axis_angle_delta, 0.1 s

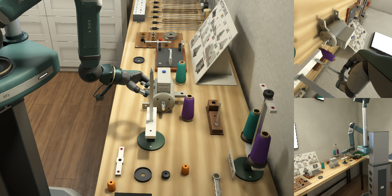R 401 364 184, 90 16 -40, -21 98 -7, 0, tips 18 36 107, 19 52 108, 6 44 67. Base. Camera 914 -401 848, -46 65 -60, 81 58 0

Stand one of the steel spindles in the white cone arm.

position: -0.1 0.0 -0.1; thumb: 0.0 0.3 -0.1; index: 0.1 -0.3 -0.2; middle: 0.0 0.0 0.0
base: 0.0 0.0 0.0
